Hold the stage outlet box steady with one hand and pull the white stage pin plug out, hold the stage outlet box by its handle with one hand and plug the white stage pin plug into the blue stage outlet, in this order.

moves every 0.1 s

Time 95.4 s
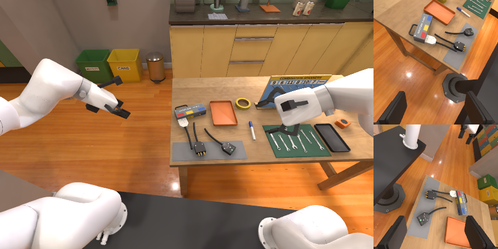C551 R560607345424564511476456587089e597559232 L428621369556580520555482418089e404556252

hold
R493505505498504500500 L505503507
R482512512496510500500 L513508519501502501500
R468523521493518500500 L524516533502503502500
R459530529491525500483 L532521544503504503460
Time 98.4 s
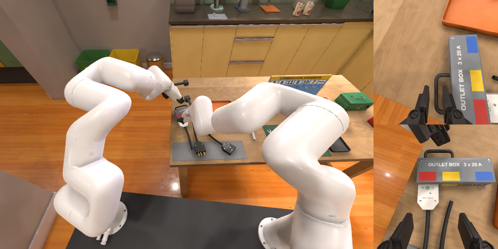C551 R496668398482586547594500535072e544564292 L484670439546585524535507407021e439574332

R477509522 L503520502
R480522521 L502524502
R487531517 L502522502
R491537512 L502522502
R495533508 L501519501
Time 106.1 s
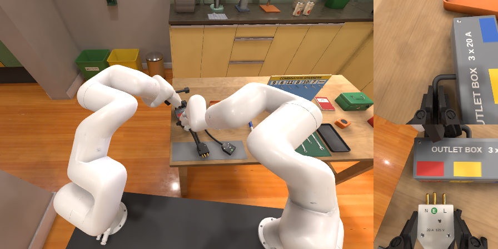C551 R495678399486593533593501538054e541571300 L485684440546586524535507407008e440582337

R530467513498503499500
R541480520501503500500
R545497522501503500500
R545512523502503500500
R539520522505502502500
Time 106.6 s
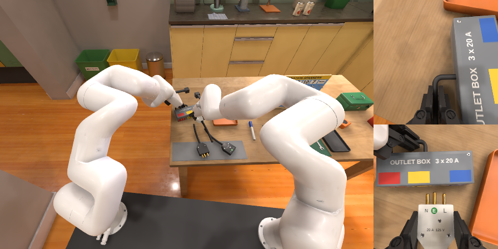C551 R514674408488593535594500533054e548567302 L485684440546585524535507407008e440582337

R532528518508501503500
R524528513509501504500
R516524509509501503500
R508515505506500502500
R503508502503500501500
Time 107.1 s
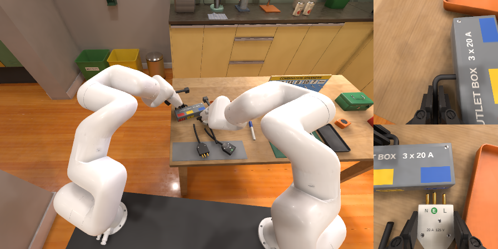C551 R523685413484588545595500532054e553572311 L485684440546585524535507407008e440582337

hold
R500500500
hold
hold
R499500504500497500500
R499500508501495500500 L501500500
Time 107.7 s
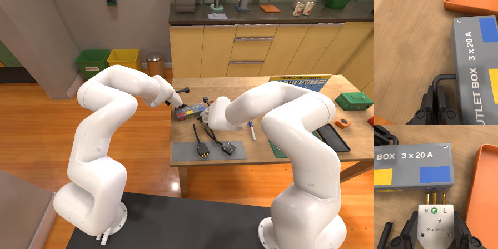C551 R523685414484587546594500533054e554572312 L485684440546585524535507407008e440582337

R498499512 L504501497500502500500
R495497512501498501500 L508503494499504500500
R489496512502500501500 L514504490498505499500
R484495510502500502500 L520505487498506498500
R481494510503499502500 L524505485
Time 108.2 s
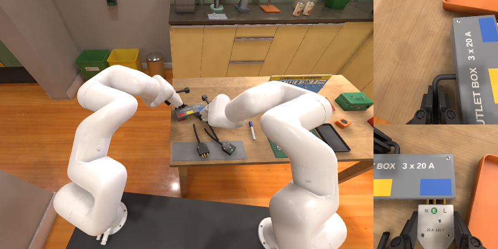C551 R522685418482587546594501535054e554574315 L486684440546585524534507406009e440582337

R479493509503496502500 L528506483498507497500e508503498
R479493509503491503500 L530506482497507497500e508503499
R479492509503489502500 L532506481497508497500
R478493508
R476493507503496503500
